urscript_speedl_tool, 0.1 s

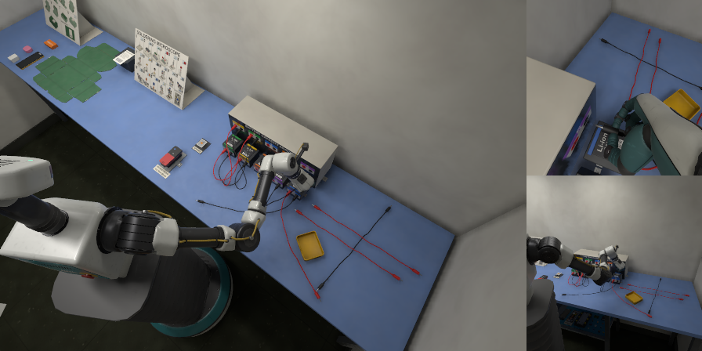R 151 1085 580, 2 90 44, 75 28 -60, 1, tips 18 35 106, 19 56 108, 6 45 63, -10 43 56, -22 41 51. Base. Camera 1207, -2 87 49, 100 3 0

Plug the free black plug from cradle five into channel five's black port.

speedl(in_tool([0.000, 0.000, 0.000, 0.00, 0.00, 0.00]), a=5)
rq_move(255)
set_thumb([0.000, -0.050, 0.030])
set_index([-0.008, 0.040, 0.030])
set_middle([0.000, 0.010, -0.011])
set_ring([0.000, 0.000, 0.000])
set_little([-0.004, 0.010, -0.010])
set_base([0.000, 0.000, 0.00])
